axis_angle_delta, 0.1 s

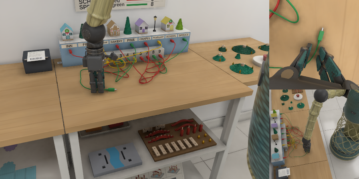R 747 -214 819, -1 0 -100, -47 88 0, 26. Camera 226 452 1299, 40 -76 -51, -88 -48 2

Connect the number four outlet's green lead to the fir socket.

position: -1.9 -0.8 0.0; rotation: 0.00 0.00 1.00 3.0
